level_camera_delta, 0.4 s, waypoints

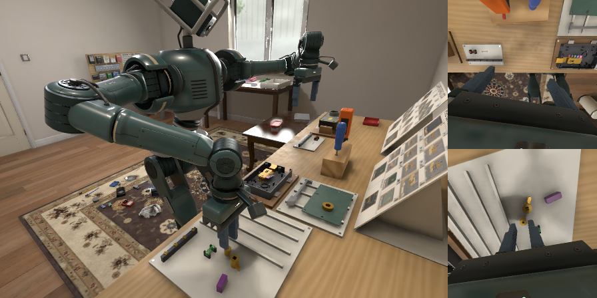R -3 404 388, 0 100 0, -61 0 -79, 25. L 307 209 883, -1 100 1, -77 0 -64, 110. Base. Camera 454, -1 42 91, 100 3 0

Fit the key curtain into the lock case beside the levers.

R500525499500500500500 B500500500
